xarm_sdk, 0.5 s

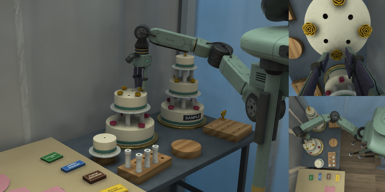R 793 189 258, 0 0 -100, 100 8 0, 38. Base. Camera -648 1083 727, 81 -51 -30, -53 -85 2
arm.set_servo_cartesian([793.5, 189.5, 258.4, 180.0, -0.1, 94.7])
arm.set_gripper_position(268)
base.move(0.0, 0.0, 0.0)

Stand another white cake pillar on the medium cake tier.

arm.set_servo_cartesian([733.9, 214.0, 294.3, 180.0, -0.1, 94.8])
